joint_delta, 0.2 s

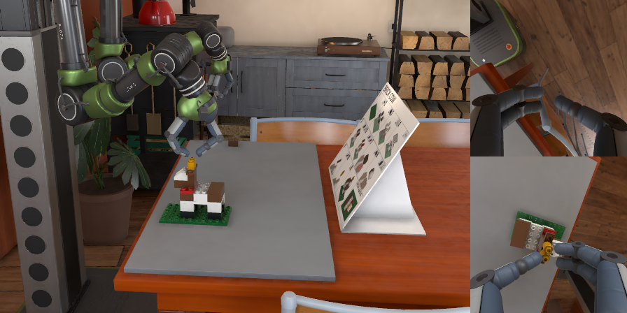R joints 31 -3 125 23 -100 134, 400 -387 167, -13 -11 -99, -91 -38 16, 17, tips 0 -18 129, 12 16 130, -12 17 130. L joints 23 -11 124 -23 -80 -146, 389 397 120, 0 0 -100, 51 86 0, 16, tips 0 17 129, 12 -16 131, -12 -16 131. Torso joints 631. Base. Camera 603 -1667 610, -8 94 -33, 100 8 0

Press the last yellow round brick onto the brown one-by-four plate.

R528506496516495487512t500491500i500509500m500508500 L500500499500501500511t500509500i500492500m500491500 B500500500
